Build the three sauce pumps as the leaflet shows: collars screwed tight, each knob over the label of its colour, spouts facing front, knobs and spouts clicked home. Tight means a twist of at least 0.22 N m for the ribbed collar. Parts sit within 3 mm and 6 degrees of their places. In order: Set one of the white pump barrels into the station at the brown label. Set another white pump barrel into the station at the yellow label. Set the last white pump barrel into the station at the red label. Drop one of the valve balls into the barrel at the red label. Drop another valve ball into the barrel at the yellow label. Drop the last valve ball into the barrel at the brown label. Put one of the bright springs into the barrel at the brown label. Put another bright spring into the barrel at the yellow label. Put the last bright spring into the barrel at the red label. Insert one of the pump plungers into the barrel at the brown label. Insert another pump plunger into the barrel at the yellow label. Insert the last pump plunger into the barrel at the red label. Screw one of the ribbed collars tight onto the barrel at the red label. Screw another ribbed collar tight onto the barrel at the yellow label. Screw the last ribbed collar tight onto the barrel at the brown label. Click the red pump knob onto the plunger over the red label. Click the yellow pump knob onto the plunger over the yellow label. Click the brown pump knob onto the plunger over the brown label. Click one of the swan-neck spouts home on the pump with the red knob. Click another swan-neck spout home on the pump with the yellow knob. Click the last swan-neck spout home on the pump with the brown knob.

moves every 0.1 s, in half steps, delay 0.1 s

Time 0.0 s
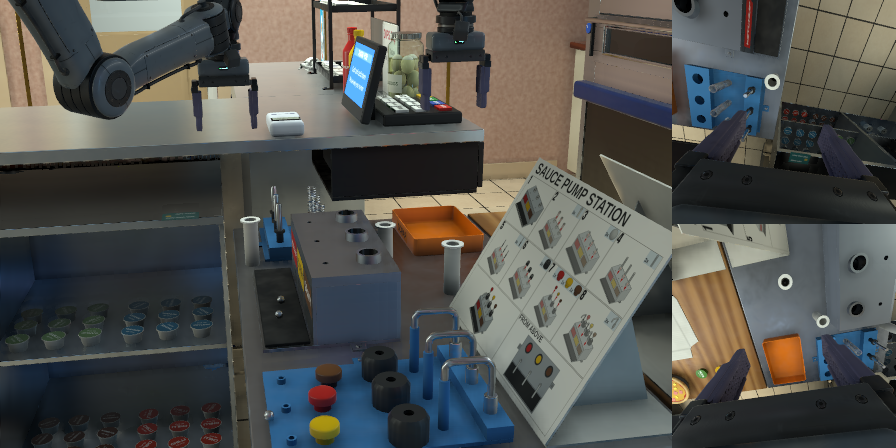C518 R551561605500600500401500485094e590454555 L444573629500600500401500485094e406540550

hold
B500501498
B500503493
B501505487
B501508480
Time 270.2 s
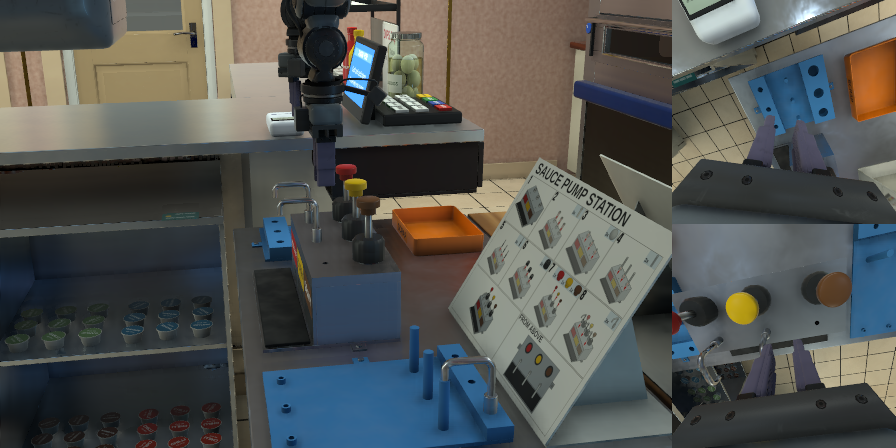C518 R493583561500600500515500401026e497480495 L481575670500600500593500463026e421475701

R551494411500500500500e484482420
R552500409
R550508408
R549518410
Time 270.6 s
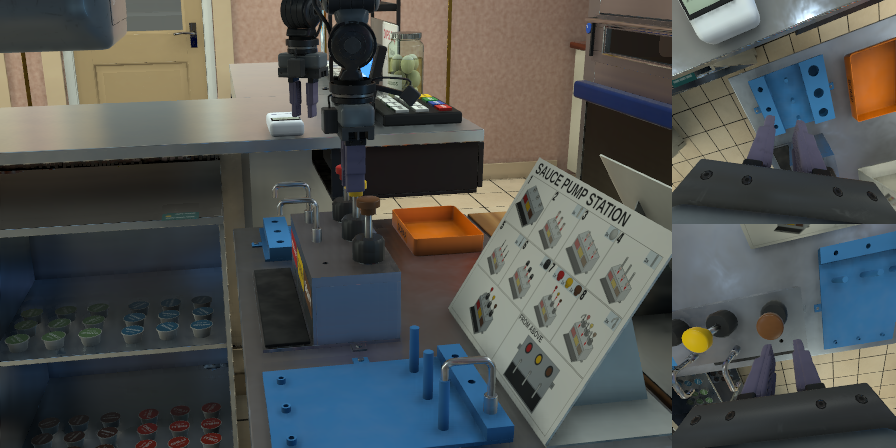C518 R505581541500600500515500401026e494476477 L481575670500600500593500463026e421476701

R549526412
R549534412
R548538416e484512462
R548540416
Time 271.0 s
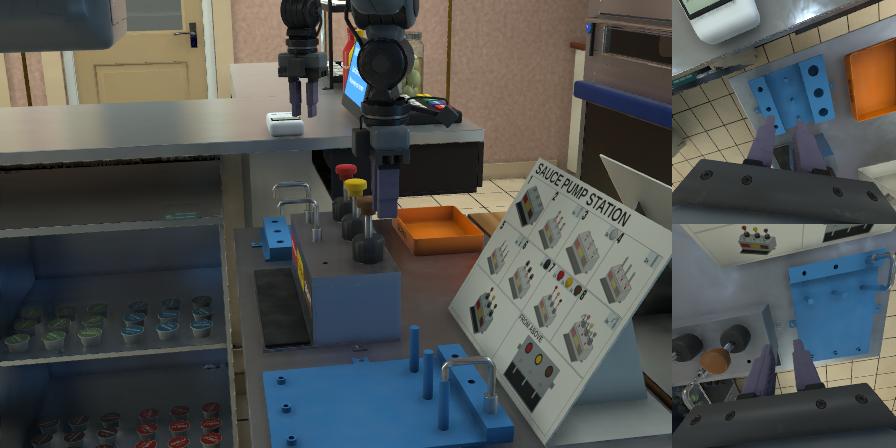C518 R516586521499600500515500401026e489479464 L481575670500600500593500463026e421476701

R550540417e484526464
R548542416e484538468
R548540416
R549540419
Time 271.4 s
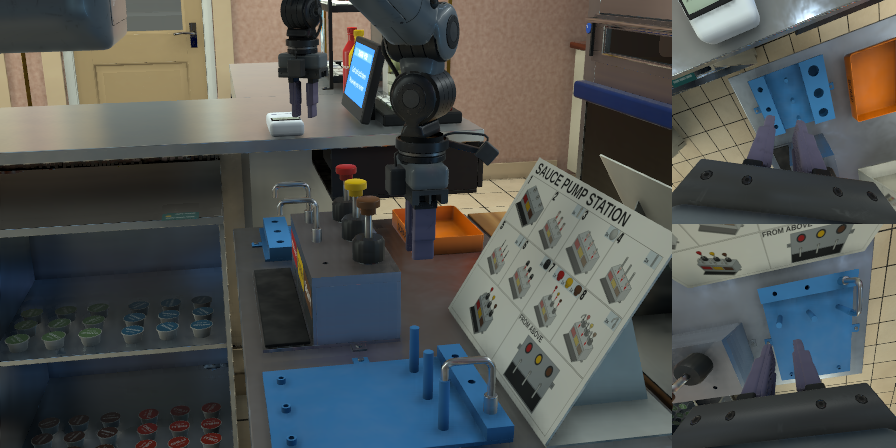C518 R526595503499600500515500401026e486484457 L481575670500600500593500463026e421476701

R548540416e491536487
R546542415
R545540419
R542536427499500498500
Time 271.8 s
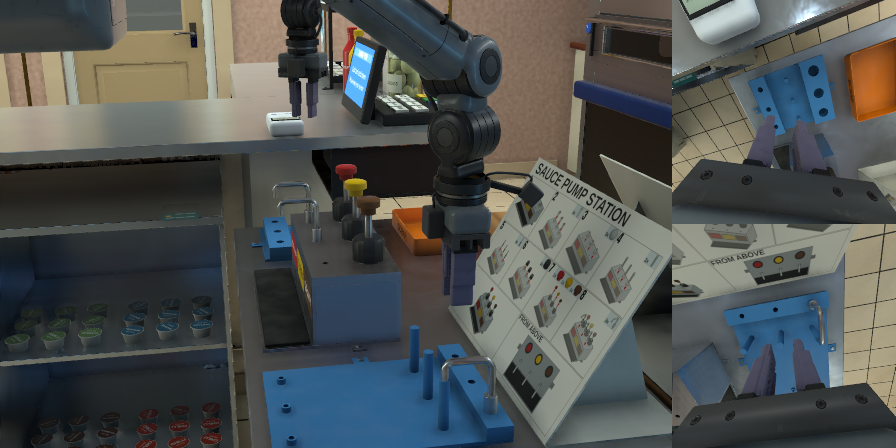C518 R537604484499600500515500401026e485492455 L481575670500600500593500463026e421476701

R532532449
R517530470e500532508
R506518487
R501506496
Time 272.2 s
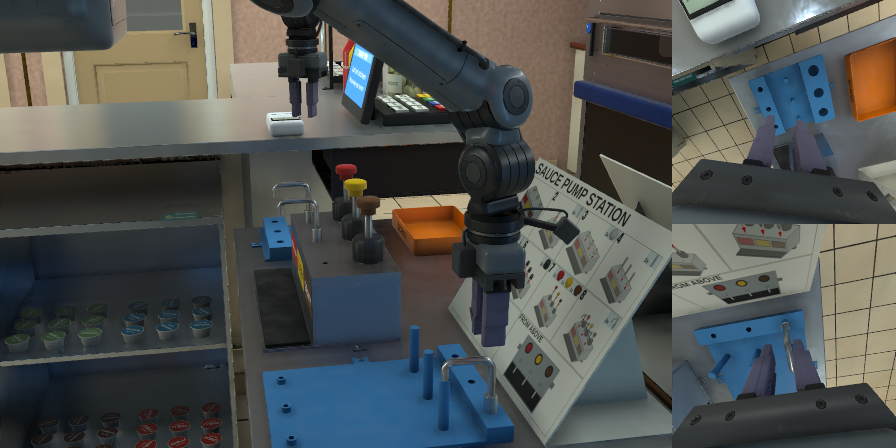C518 R544612472500600500515500401026e485498457 L481575670500600500593500463026e421476701

hold
hold
R499512502
R500524500
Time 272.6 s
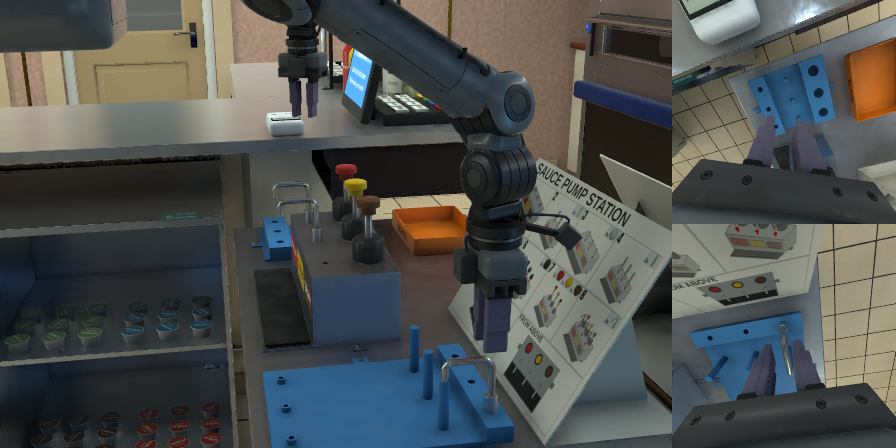C518 R544612472500600500515500401026e485499457 L481575670500600500593500463026e421476701

R498534499
R498538499
R498534499
R500522500
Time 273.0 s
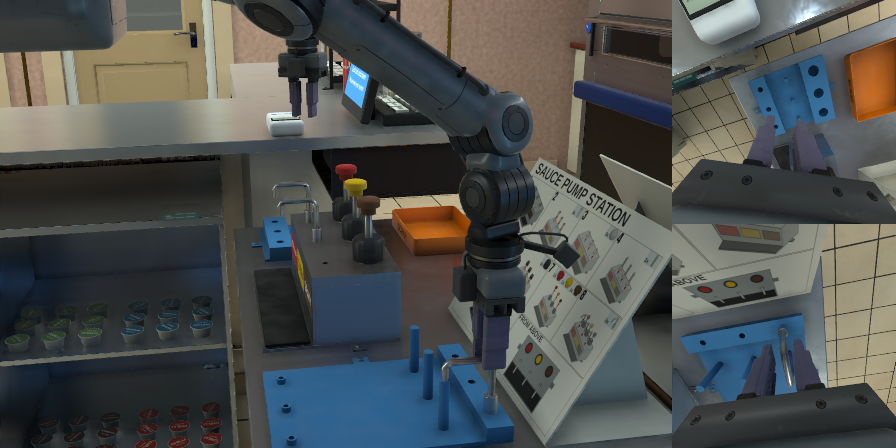C518 R544619472500600500515500401026e486503460 L481575670500600500593500463026e421476701

R502510499
hold
hold
R499500502500500500481
hold
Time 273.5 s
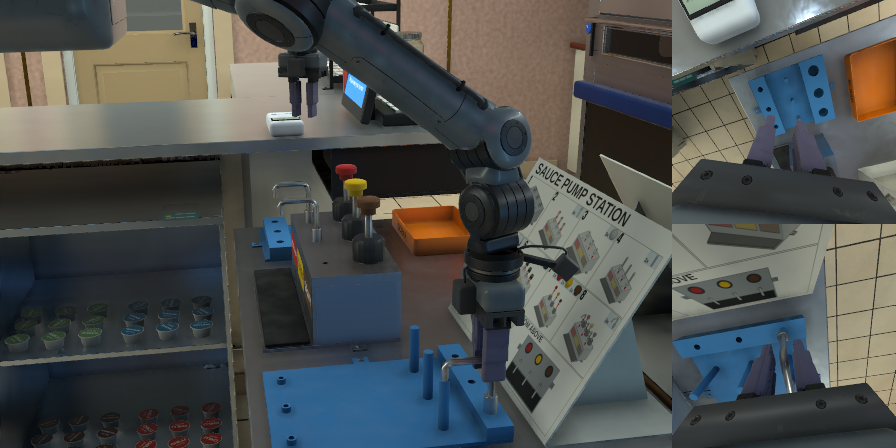C518 R544622472500600500515500401026e486506462 L481575670500600500593500463026e421476701

R500500500
hold
hold
hold
hold
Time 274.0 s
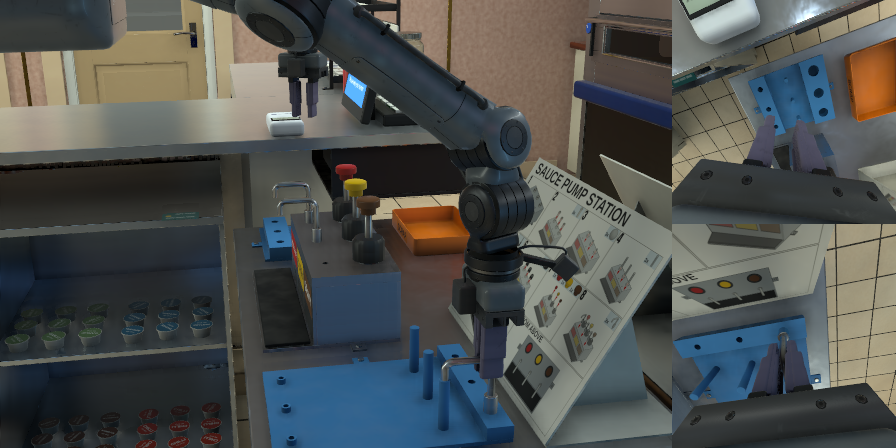C518 R544622472500600500515500401010e486506462 L481575670500600500593500463026e421476701

hold
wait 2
R500484500
R497464503
R490444514
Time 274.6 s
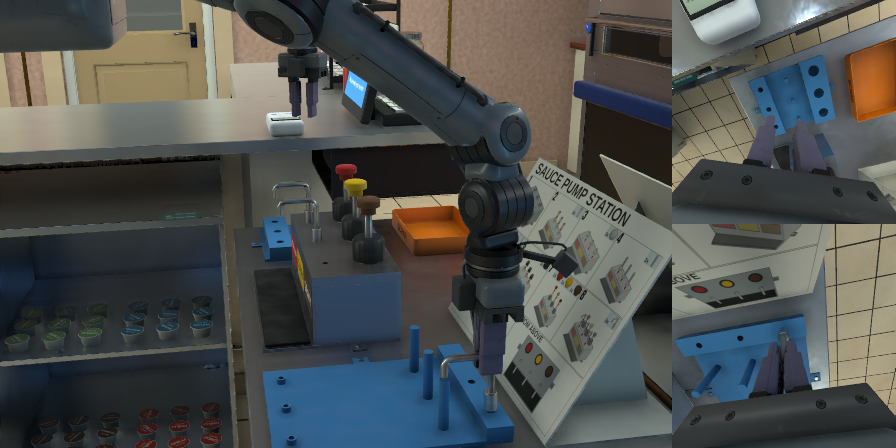C518 R544620472500600500515500401009e486505461 L481575670500600500593500463026e421476701

R480432525
R468432545
R457440560
R449450568
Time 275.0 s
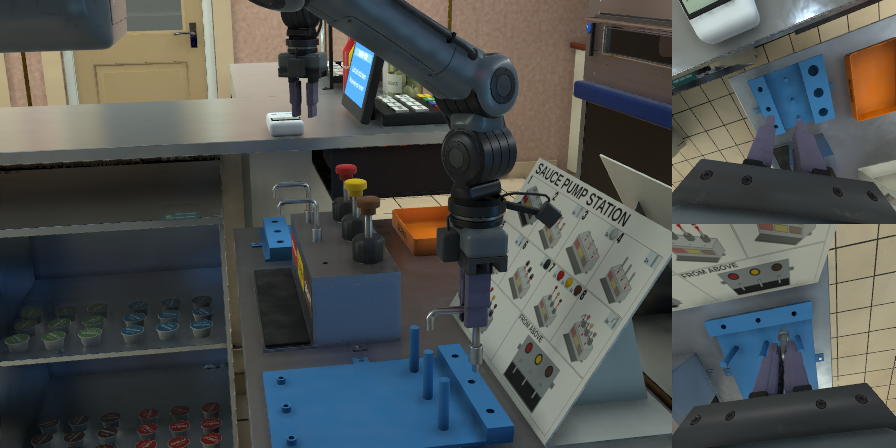C518 R538606479500600499515499401009e483496453 L481575670500600500593500463026e421476701

R446458572
R444466575
R442472577e501484502
R441474579e507486510
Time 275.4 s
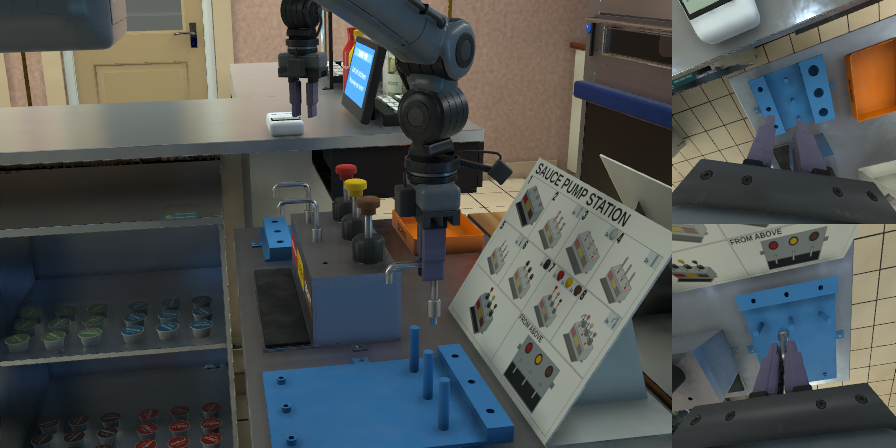C518 R526597495500600499515499401009e481491450 L481575670500600500593500463026e421476701

R441476579e513492519
R441478579e516496523
R441478579e519498528
R441480579e520498533
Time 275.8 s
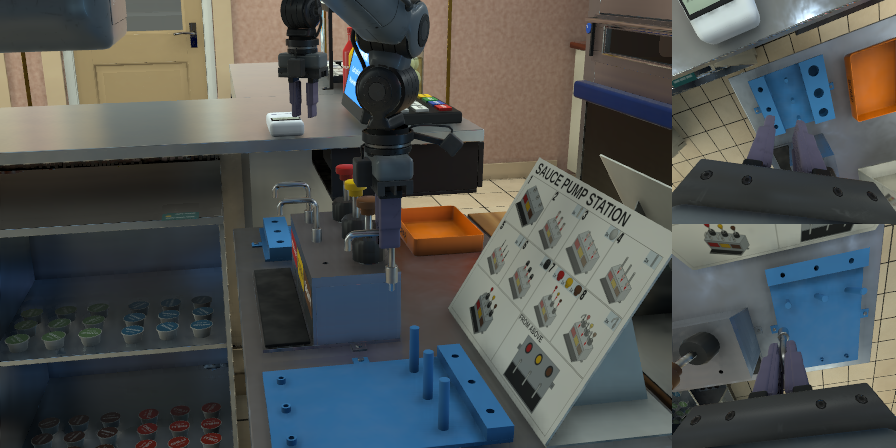C518 R513592512500600499515499401009e484489454 L481575670500600500593500463026e421476701

R441486581e524500540
R441496581e528506554
R438502578e528510560
R442504577e526512562
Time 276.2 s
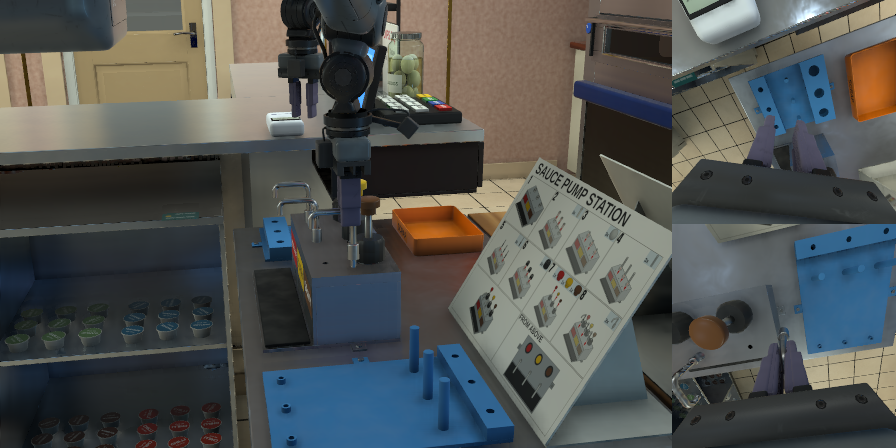C518 R500590530500600499515499401009e489489463 L481574670500600500593500463026e421476701

R448512570e523520565
R459510555e516514551
R472508538502500501500e510506536
R487504517e504504516
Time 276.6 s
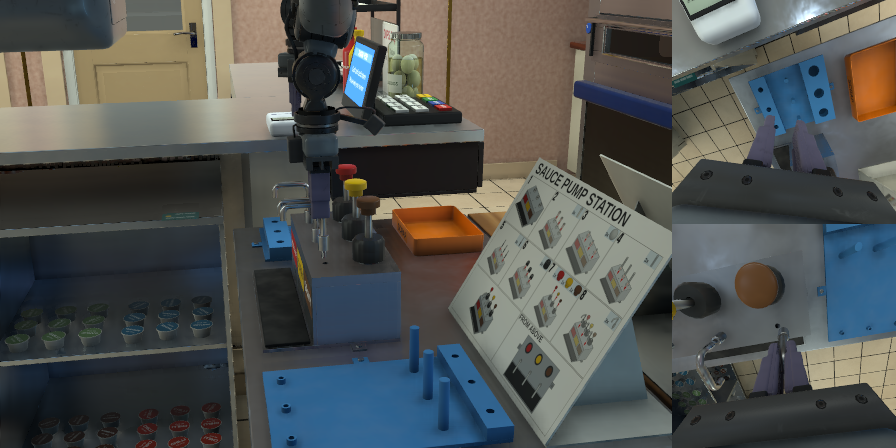C518 R490592544500600500515500401009e494492476 L481574670500600500593500463026e421475701

hold
R500498500
hold
hold
hold
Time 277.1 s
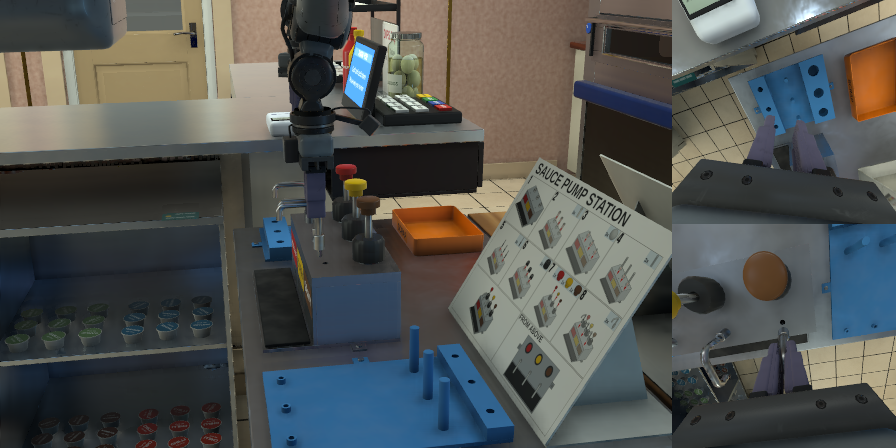C518 R489592545500600500515500401009e495493478 L481575670500600500593500463026e421475701

R508506502
R516514503
R512516501498500499500
R504514501
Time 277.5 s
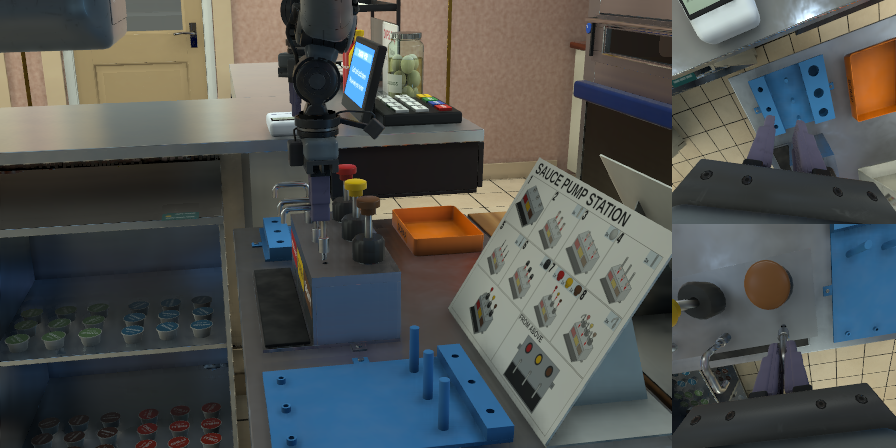C518 R491594545500600500515500401009e495494479 L481575670500600500593500463026e421475701

R500516500
R500518500
R500520500
R500520500
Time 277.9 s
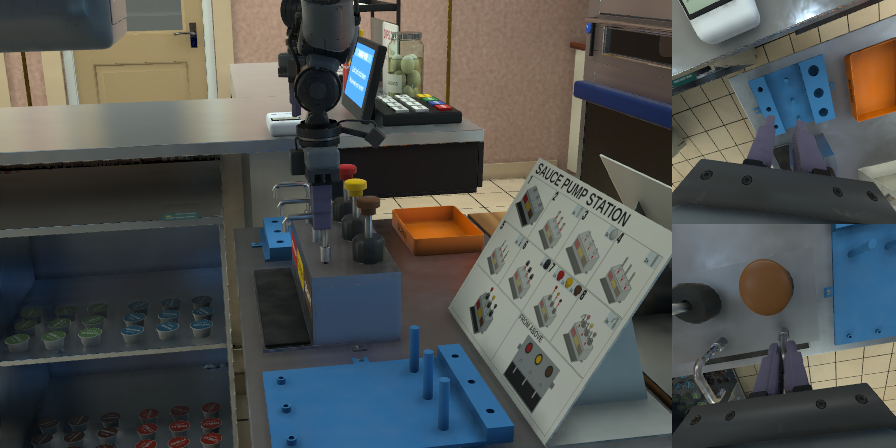C518 R491597545500600499515499401009e495496480 L481575670500600500593500463026e421475701

R500520500
R500524500
R500524500
hold
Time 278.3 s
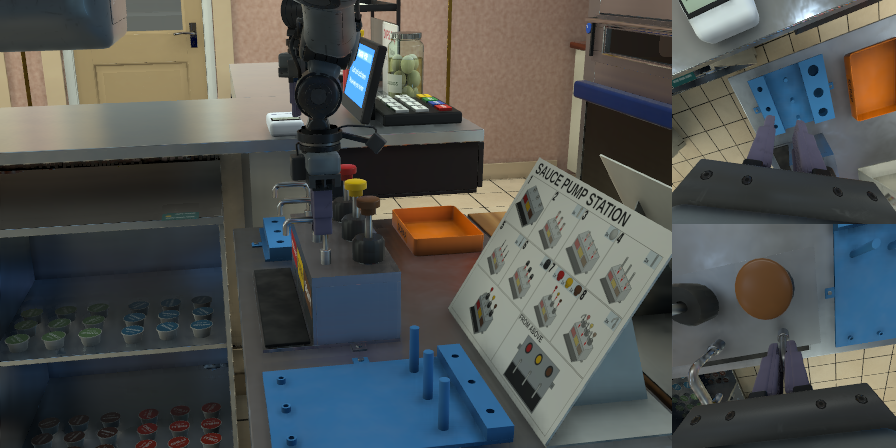C518 R491599545500600499515499401010e495497480 L481575670500600500593500463026e421475701

hold
R498514501
R498508501
R499502502
R499496502
hold
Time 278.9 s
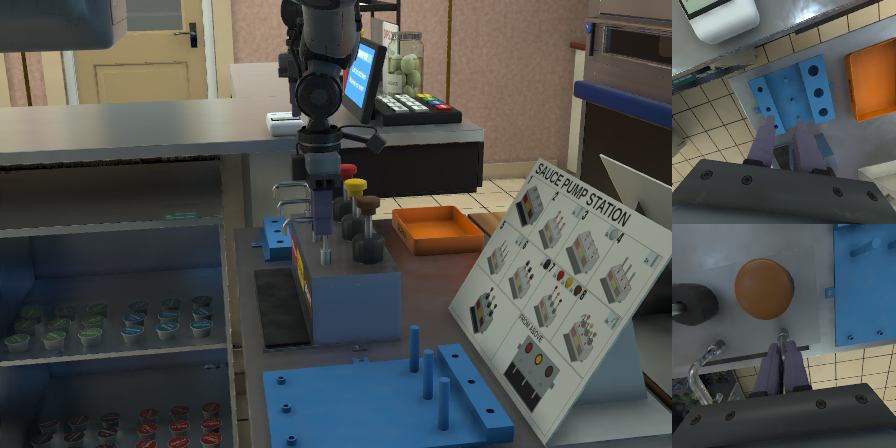C518 R491599545500600499515499401010e495497480 L481575670500600500593500463026e421476701

hold
R499498502
R500500500501500498516
hold
hold
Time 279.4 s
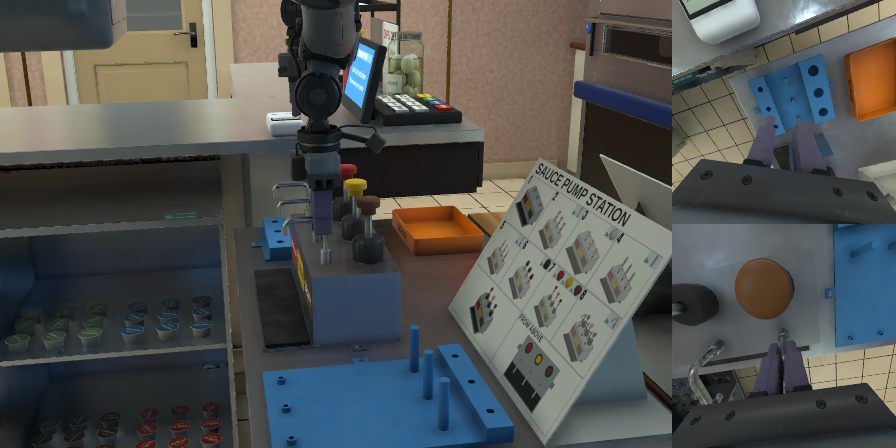C518 R491599545501600500515500401010e495497480 L481574670500600500593500463026e421475701

hold
hold
hold
hold
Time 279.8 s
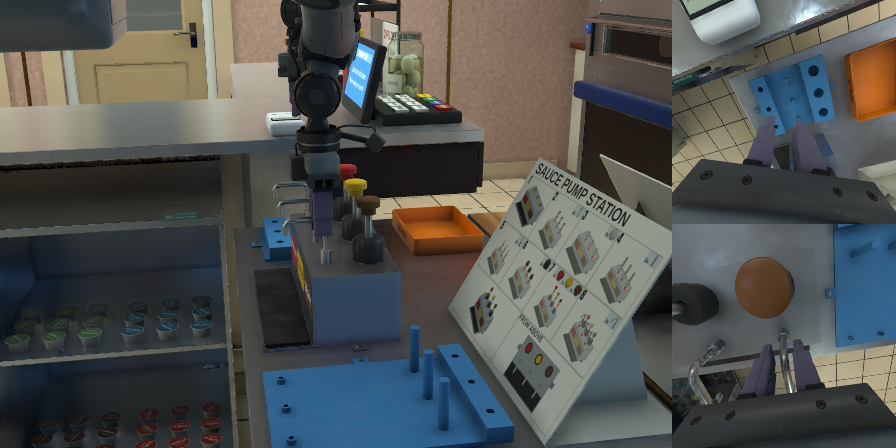C518 R491599545501600500515500401026e495497480 L481575670500600500593500463026e421475701

hold
R500482500
R498462499
R488440499e502456492
R472426496e503432497 Le500500500
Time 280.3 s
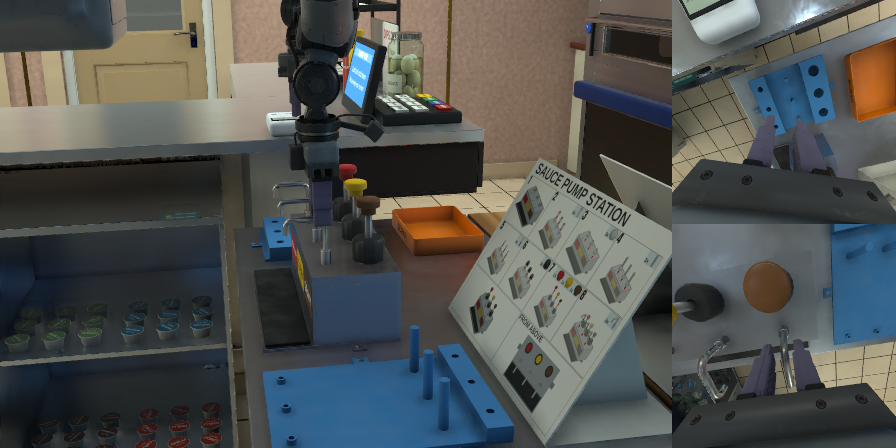C518 R490593545501600500515500401026e495495479 L481575670500600500593500463026e421475701

R444432492e499440498
R420446489e500446506
R410458486499500502500e500448515
R416464488e501460519
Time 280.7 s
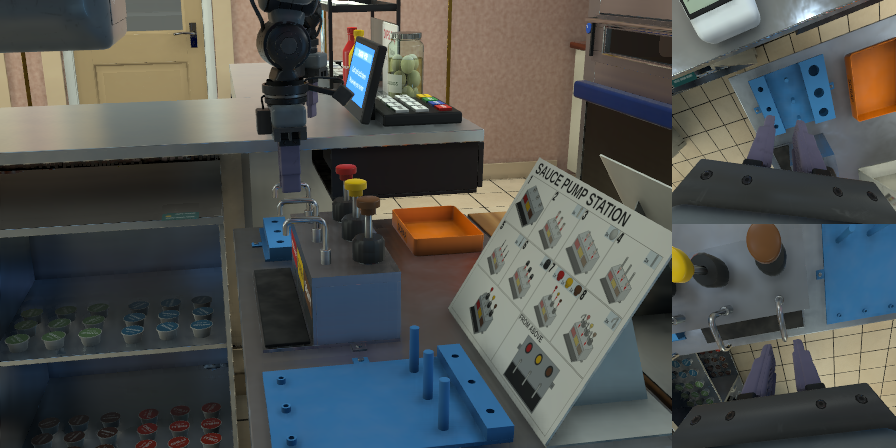C518 R477579543501600500515500401026e495482479 L481574670500600500593500463026e421475701

R433476488e500484513
R454482493
R478492498
R494496500
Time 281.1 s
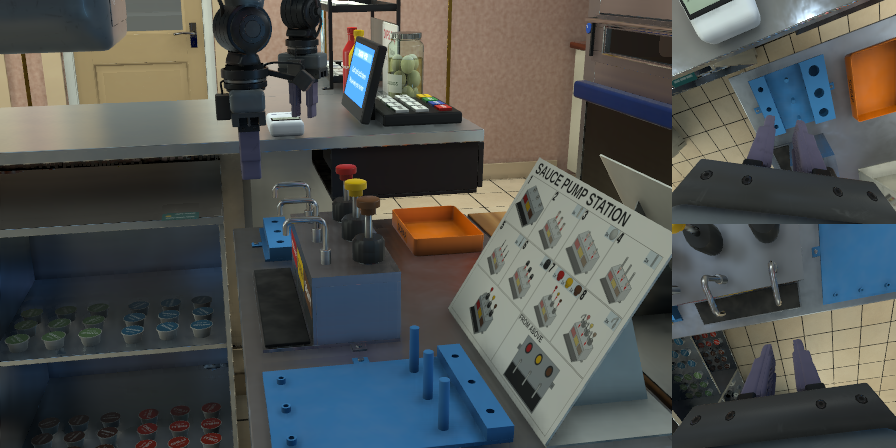C518 R464574541501600500515500401026e495476482 L481575670500600500593500463026e421476701

hold
hold
hold
hold
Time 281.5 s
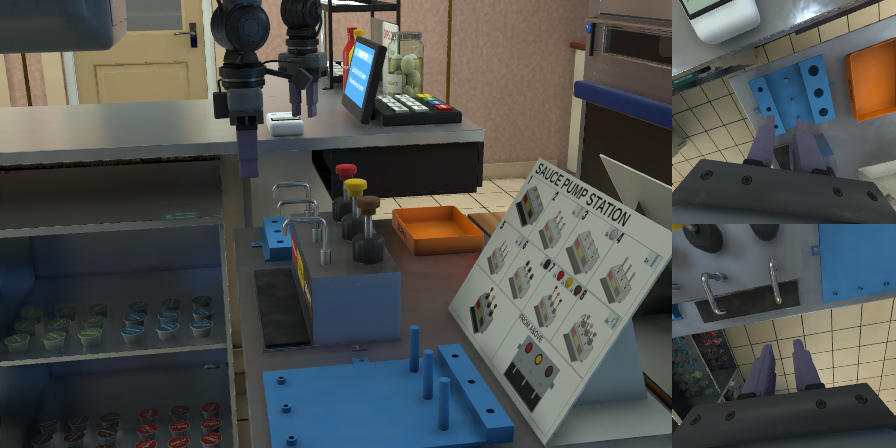C518 R464574541501600500515500401026e495476482 L481575670500600500593500463026e421476701

hold
hold
hold
hold
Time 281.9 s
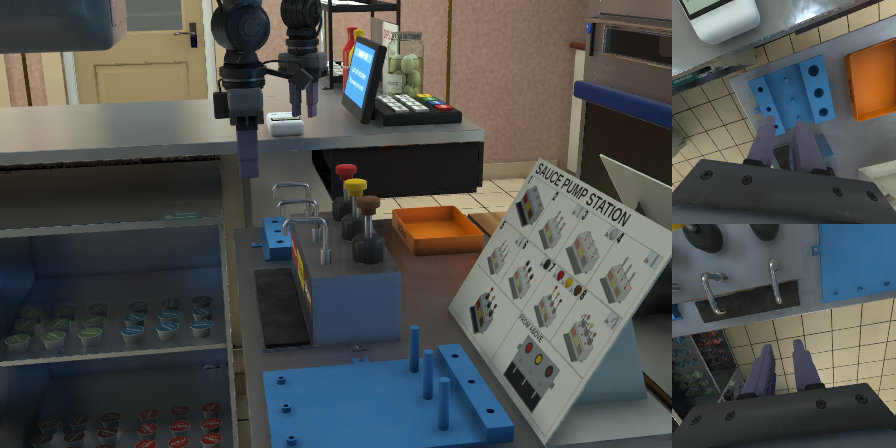C518 R464574541501600500515500401026e495476482 L481575670500600500593500463026e421476701

done
